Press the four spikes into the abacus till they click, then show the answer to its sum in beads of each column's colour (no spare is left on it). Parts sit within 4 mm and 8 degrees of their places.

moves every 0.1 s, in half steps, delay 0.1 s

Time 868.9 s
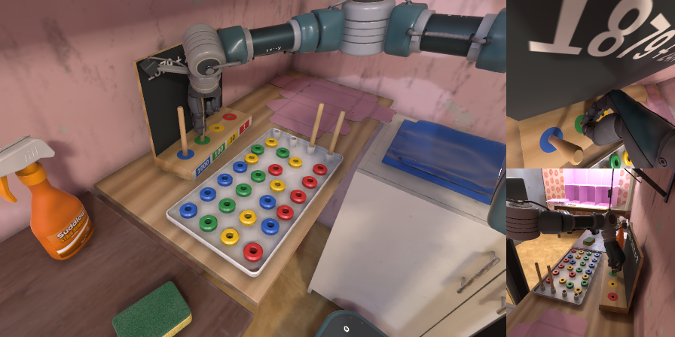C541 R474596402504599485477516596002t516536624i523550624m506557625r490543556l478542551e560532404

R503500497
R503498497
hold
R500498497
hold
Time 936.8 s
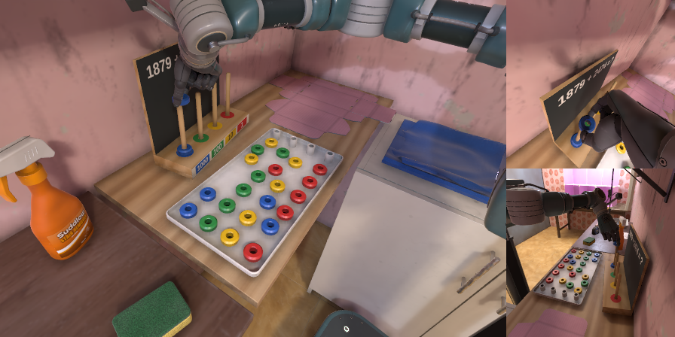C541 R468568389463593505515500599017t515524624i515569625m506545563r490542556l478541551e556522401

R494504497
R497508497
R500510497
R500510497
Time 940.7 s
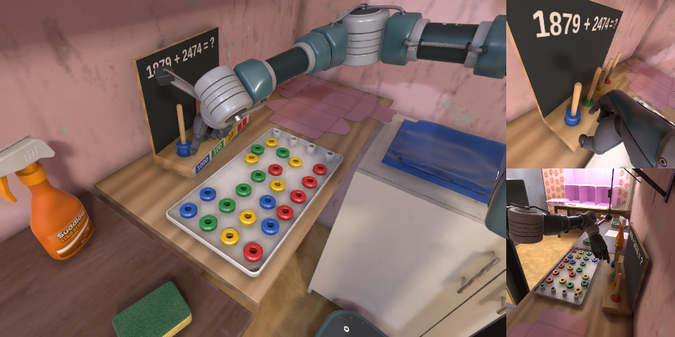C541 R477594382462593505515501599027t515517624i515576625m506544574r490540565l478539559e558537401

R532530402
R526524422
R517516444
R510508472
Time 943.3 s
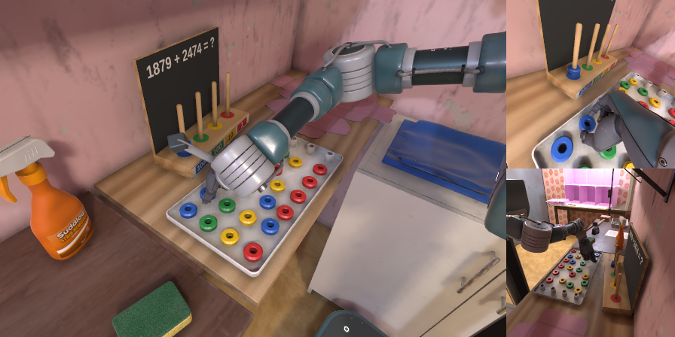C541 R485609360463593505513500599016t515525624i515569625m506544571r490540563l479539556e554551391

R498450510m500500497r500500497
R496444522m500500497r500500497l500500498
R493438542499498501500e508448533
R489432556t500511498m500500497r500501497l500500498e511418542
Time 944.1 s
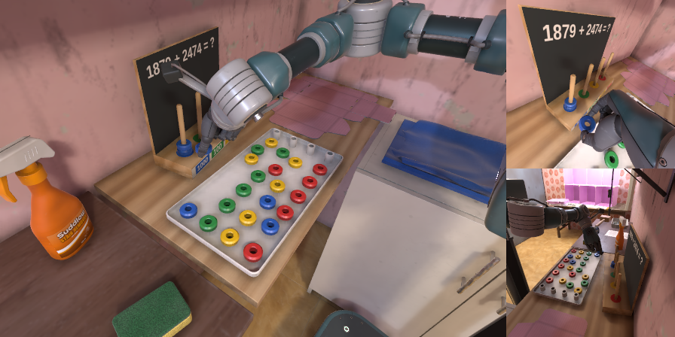C541 R481586375463593503512502599016t515525624i515568625m507544564r490541557l479540552e558530402

R476432557503504500500
R471436551503506500500r500502499l500501500
R473450536
R481466523501504499500
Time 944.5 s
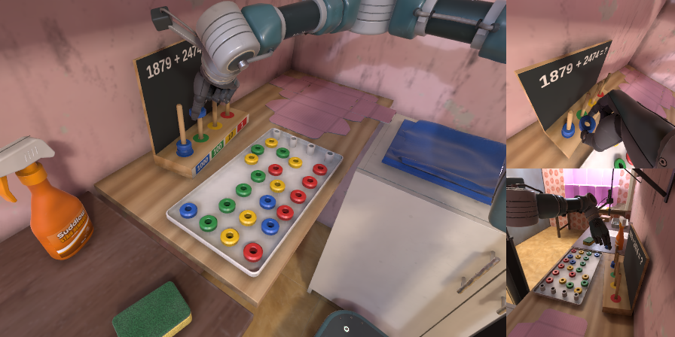C541 R476572388463593505514501599017t514525624i515568625m507545563r490542556l478541551e560521405

R490482509
hold
hold
R501500499
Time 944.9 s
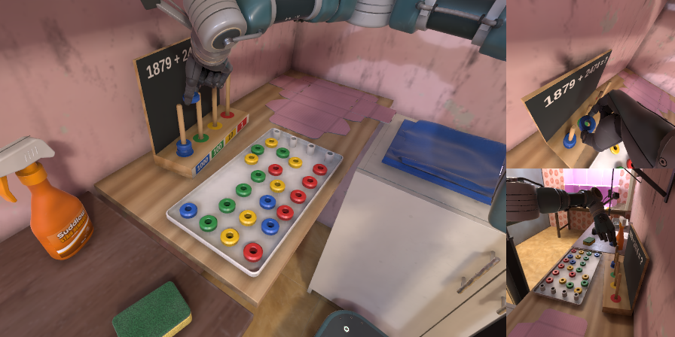C541 R474567391464593506516500599017t514525624i515568625m507545563r490543556l478542551e559519404

hold
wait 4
R496500496
R492500494
R489500494
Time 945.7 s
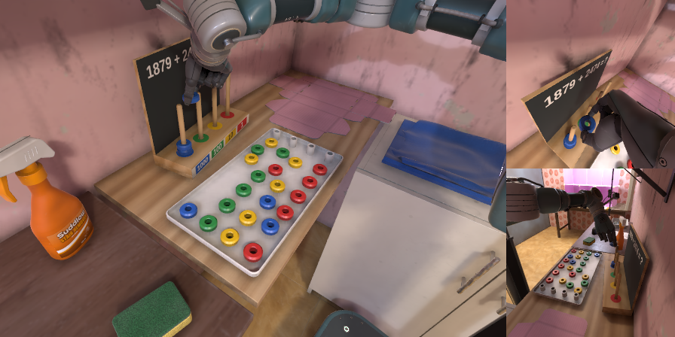C541 R473567391463593506516500599017t514525624i515568625m507545563r490543556l478542551e559519404

R489500494
R489500494
R490500495
R490500495
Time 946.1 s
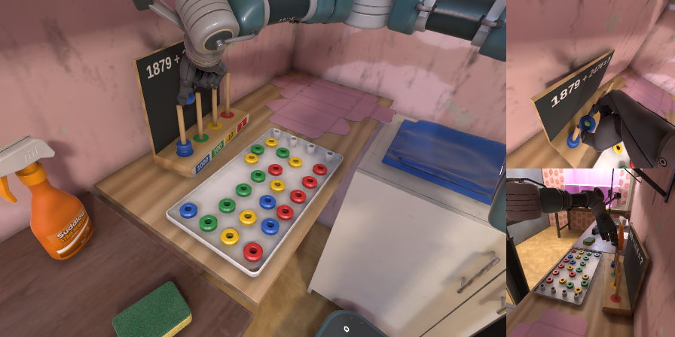C541 R471568390464593506516500599017t514525624i515568625m507545563r490543556l478542551e557519402

R490500495
R489502494
R490502495
R490500495
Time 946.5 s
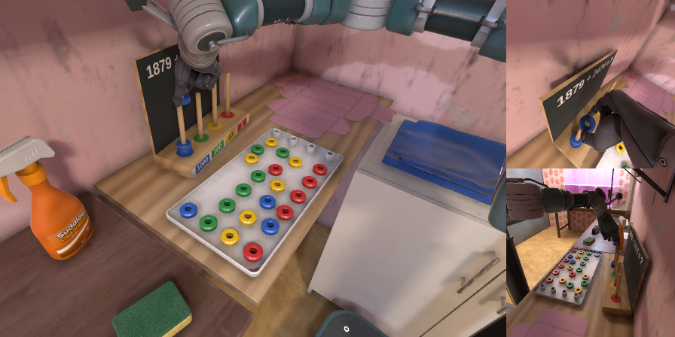C541 R468568390464593506516500599017t514525624i515568625m507545563r490543556l478542551e556519400

R492500494
R495504494
R499508496
R501510499
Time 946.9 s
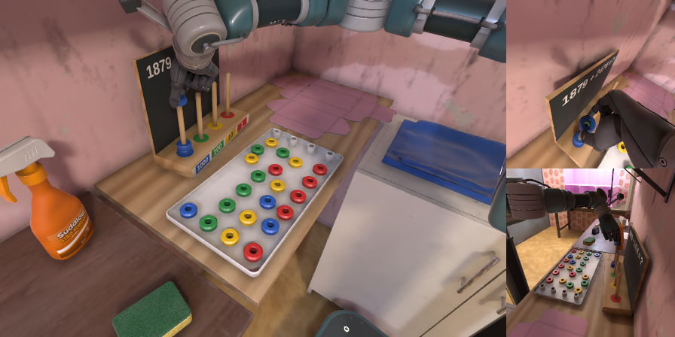C541 R467569389464593506516500599017t514525624i515568625m507545563r490543556l478542551e554519399

R501510499
R501510499
R500508497
hold
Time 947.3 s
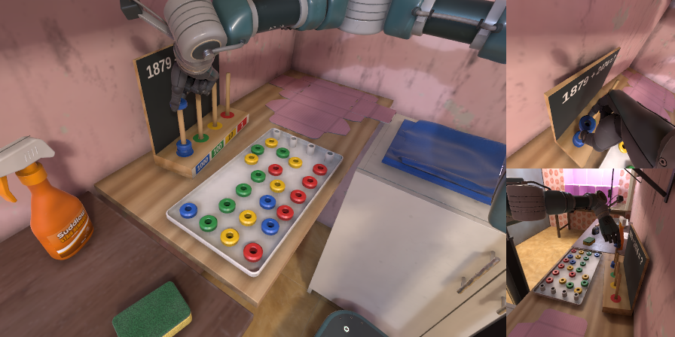C541 R467571389463593506516500599017t514525624i515568625m507545563r490543556l478542551e554520399

hold
R501500499
hold
hold
hold
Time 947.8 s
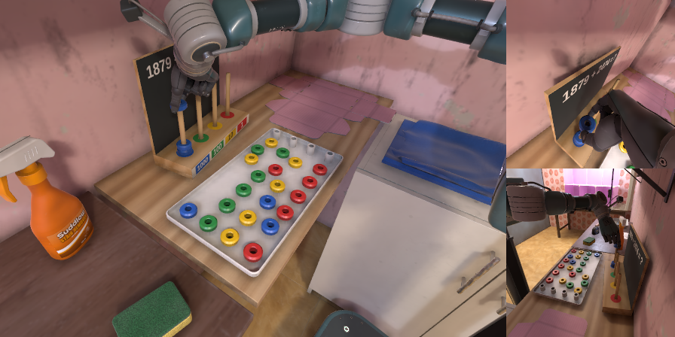C541 R467571389463593506516500599017t514525624i515568625m507545563r490543556l478542551e554521399

R501518499
R501540499
R501562499
R501570499
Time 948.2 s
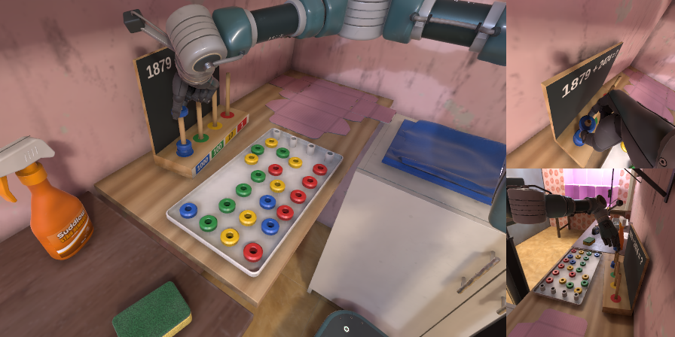C541 R467577389464593506516500599017t514525624i515568625m507545563r490543556l478542551e554523398

R501570499
R501562499
R503548497
R503534497e502534496
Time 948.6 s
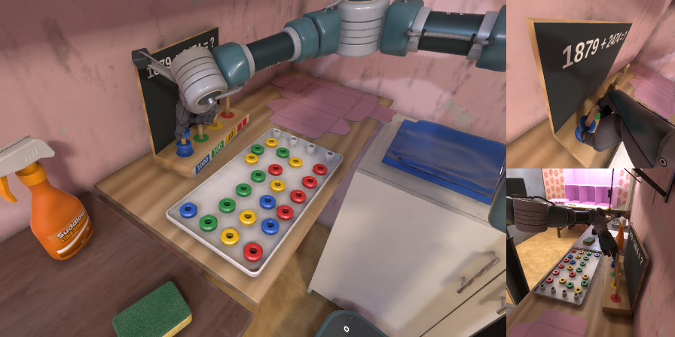C541 R467590390464593506516500599017t514525624i515568625m507545563r490543556l478542551e554530397

R501518499t502510498e503530497
R501506499e500514497
hold
hold
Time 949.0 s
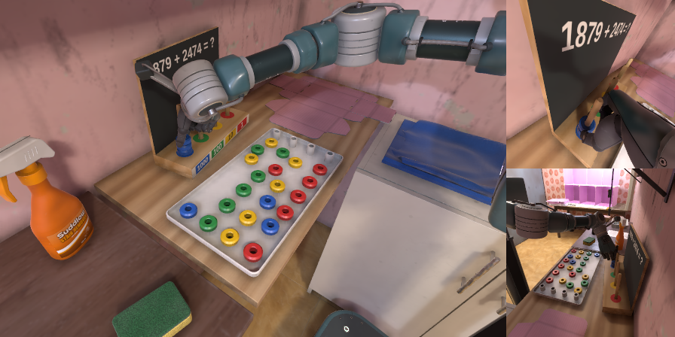C541 R467594390463593506516500599017t515525624i515568625m507545563r490543556l478542551e554535397

Rt501508498i501492498
Rt500503499i500497499
Rt500499500i500501500
Rt500499500i500501500
Rt500498500i500502500
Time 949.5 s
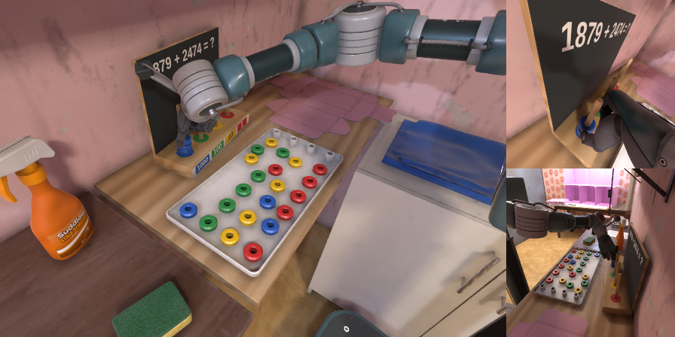C541 R467594390463593506516500599019t515523624i515570625m507545563r490543556l478542551e554534397

Rt500498500i500502500
Rt500495500i500506500m500499502r500499501l500499501
Rm500499505r500500503l500500503
Rm500498507r500499504l500499503
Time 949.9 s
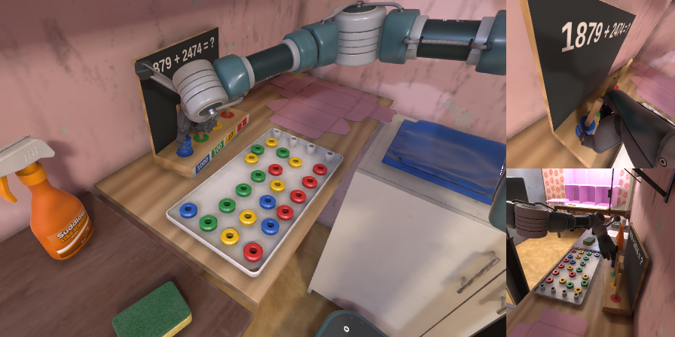C541 R467594389463593506516500599024t515520624i515574625m507544564r490543556l478541551e554534397

Rm500499507r500498507l501498506
R503498497m500500506
R520486495r500500503l500500503
R537476490r500500502l500500502
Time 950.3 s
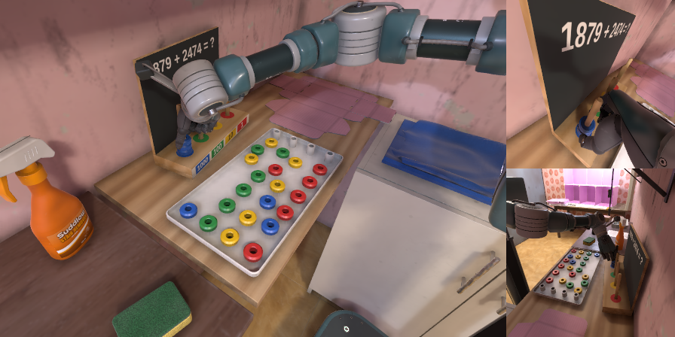C541 R467594389463593506516500599027t515518624i515576625m507543572r490541563l479539558e554534397

R553478484500496500500m500500501r500500502
R561490471500492500500
R574506456500488500500r500499501l501500501
R583518443499484501500r500499501
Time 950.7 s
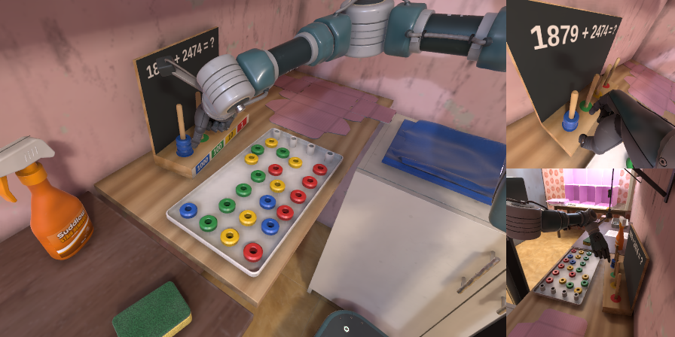C541 R478590385463593505513500599027t515518624i515576625m507543574r490541565l478539559e559532403

R591526436499484501500
R589526434500486500500
R586526432501486499500e511510509
R585524430501488499500e499502499
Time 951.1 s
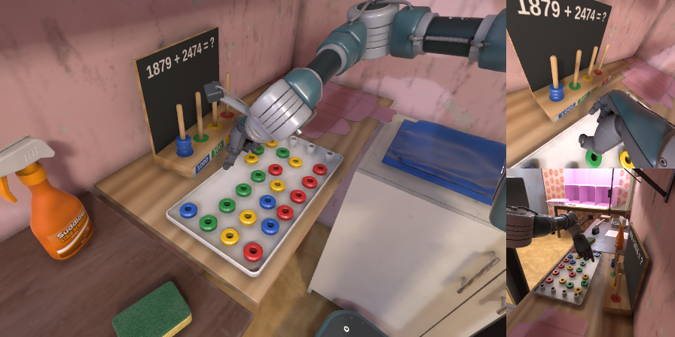C541 R497595373462592500502501600027t515518624i515576625m507543574r490540566l479539560e565535409

R584522431500490500500e490486495
R579520435500490500500e482484486
R563516450501492499500
R544512465
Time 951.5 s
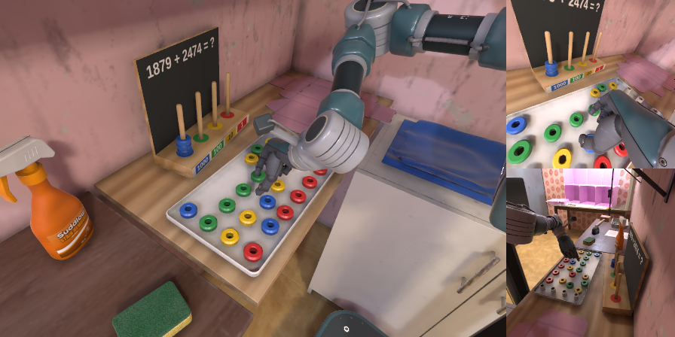C541 R513600360461592498494500600027t515518624i515576625m507543574r490540566l479539560e564533408

R521506481500498497500
R507502490
hold
hold
hold
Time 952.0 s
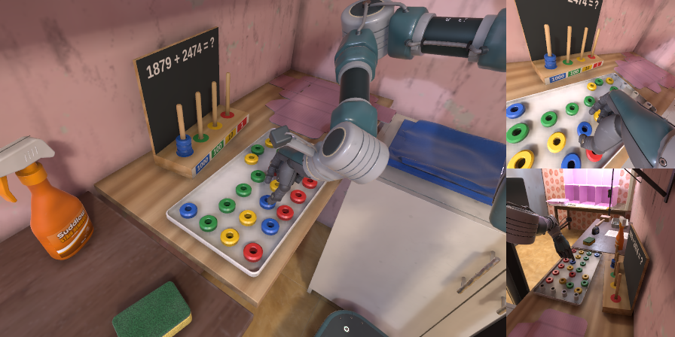C541 R517601357463593497493500600027t515518624i515576625m507543574r490540566l479539560e562535406

hold
hold
R500502497
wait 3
R500516497
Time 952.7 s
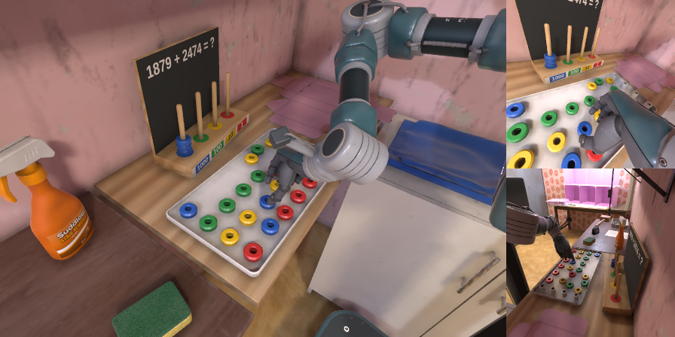C541 R517601357463593497493500600027t515518624i515576625m507543574r490540566l479539560e562535406

R500532497
R500540497
R500532497
R502520496
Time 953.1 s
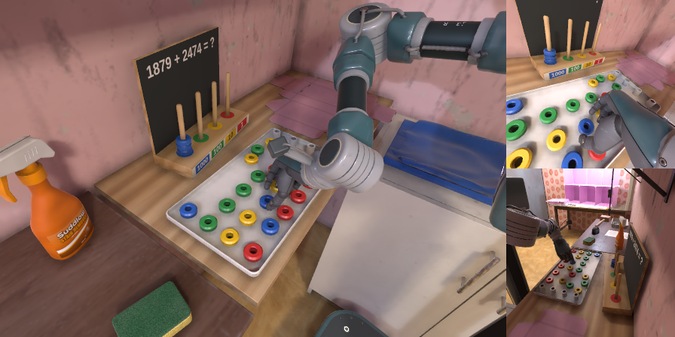C541 R517606357463593497493500600027t515518624i515576625m507543574r490540566l479539560e562538405

hold
R500500497
hold
hold
hold
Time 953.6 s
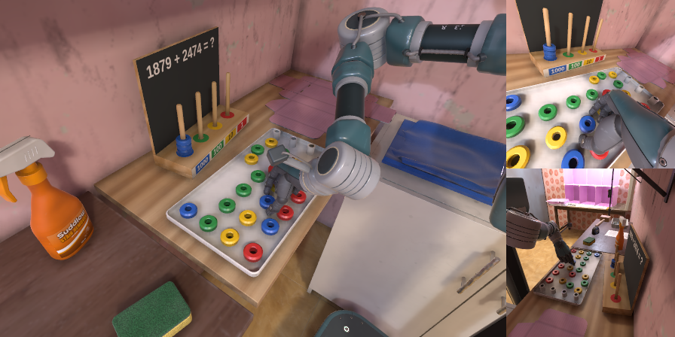C541 R517609356463593497493500600027t515518624i515576625m507543574r490540566l479539560e562539405

Rt500505500i500494500
Rt500511500i500488500
Rt500504500i501496500r500500499
Ri500498500r500501500
Rt501502499i501495499
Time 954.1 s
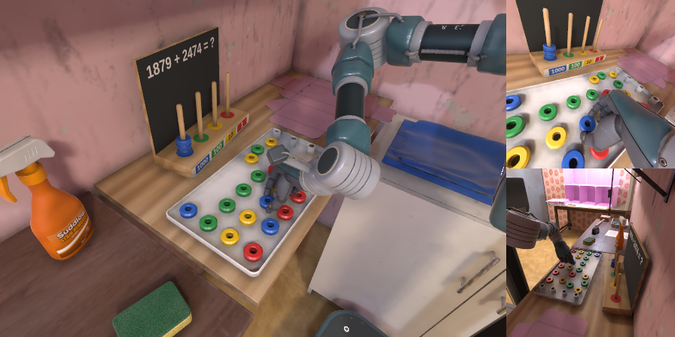C541 R517609356463593497493500600018t515523624i515570626m507543574r490540566l479539560e562539405

Rt501507499i501490498m500500498r500500498l500500498
Rt501512498i502487497m500500497r500500497
Ri501489497m500500497l501500497
R500490497t500512497i501489497m500500497r500500497
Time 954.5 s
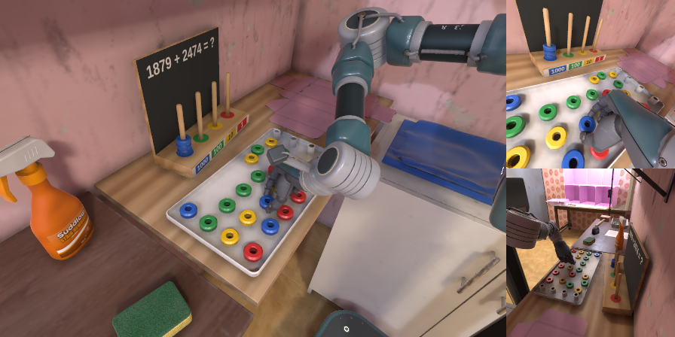C541 R517609356463593497493500600017t515524624i516568625m507543572r490540564l479539558e562539405

R500470497m500500497r500500497l501501498
R493454504m500500497l500500498
R478448515500504500500t501511498m500500497r500500497l500500498
R460446531500506500500
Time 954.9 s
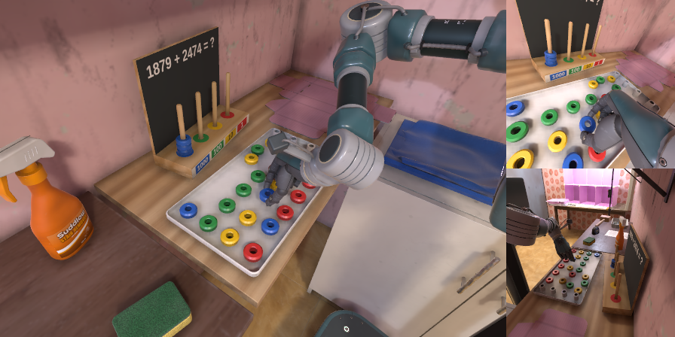C541 R516603357463593497493500600016t514524624i515568625m507543568r490540561l479540555e562536405

R443442544500508500500m500500497r500501497l500501498
R431440552500510500500
R427440556499512501500
R427442556500510503500t502512498m500501498r499501498l500501498
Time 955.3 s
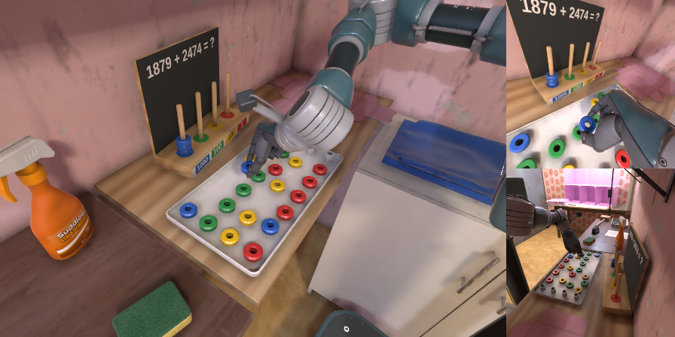C541 R504591367463593499499500600017t514524624i515567625m507543565r490541558l479541553e564527408

R427442556501510501500
R427442556500510500500
R425442555500512500500
R428444552501512501500t501512497m500501499r500502499
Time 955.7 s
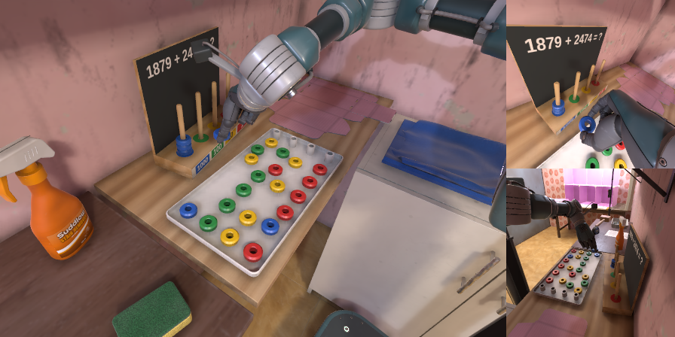C541 R489579379463593502507501600017t515524624i515568625m507544563r490542556l478541551e564520409

R433446551503510500500
R442454543501508501500
R456464532501508501500
R474478519
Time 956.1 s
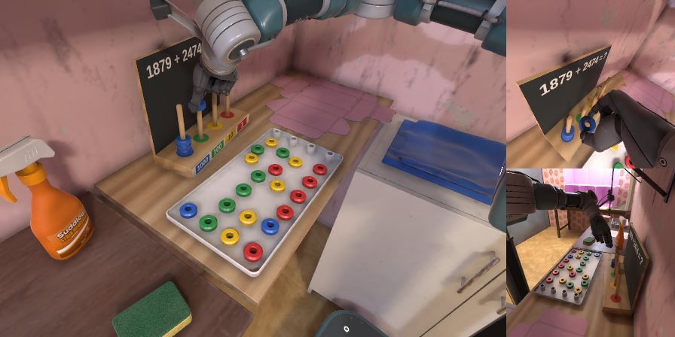C541 R476569389463593505514500599017t515524624i515568625m507545562r490543556l478541551e561515405

hold
R499496499500500500500
hold
hold
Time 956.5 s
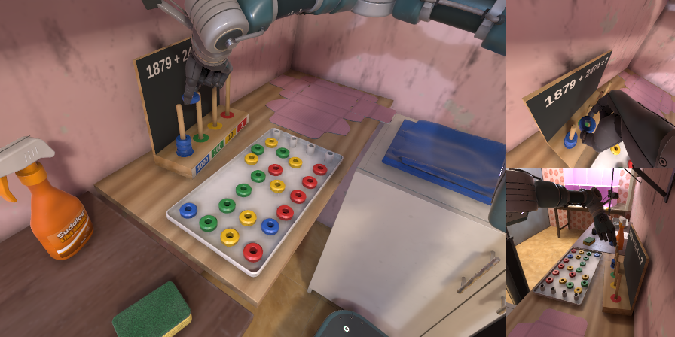C541 R473567391463593506515500599017t515524624i515568625m507545562r490543556l478541551e559513404

hold
R501500499
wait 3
R499500496
R494500497
R490502495
R490502495
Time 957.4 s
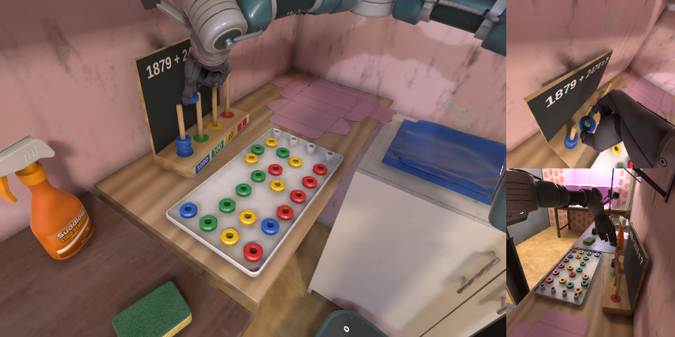C541 R473567391463593506515500599017t515524624i515568625m507545562r490543556l478541551e559514403

R489502494
R490500495
R490500495
R490500495
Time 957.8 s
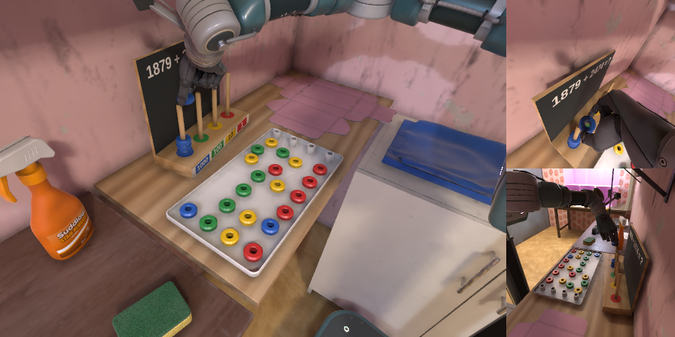C541 R470568390463593506515500599017t515524624i515568625m507545562r490543556l478541551e557514402

R490502495
R490502495
R490502495
R490500498
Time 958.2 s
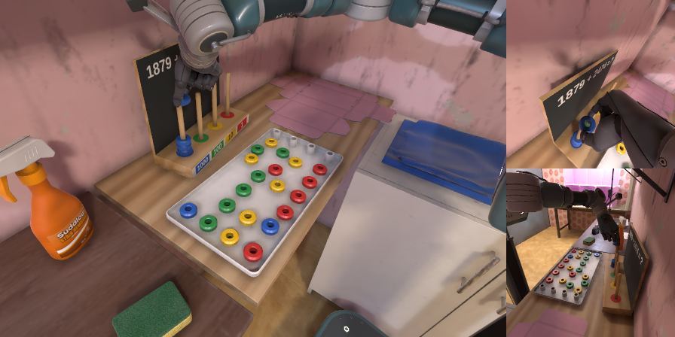C541 R468568390463593506515500599017t515524624i515568625m507545562r490543556l478541551e556514400

R492502497
R497506497
R500510497
R501510499
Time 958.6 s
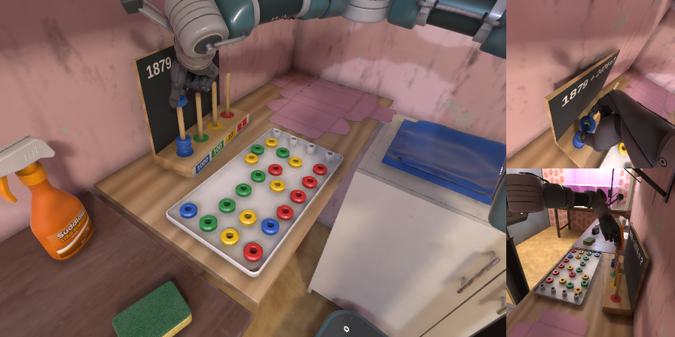C541 R467569390463593506515500599017t515524624i515568625m507545562r490543556l478541551e555515399

R501508499t500511498
R500508497
R500508497
hold
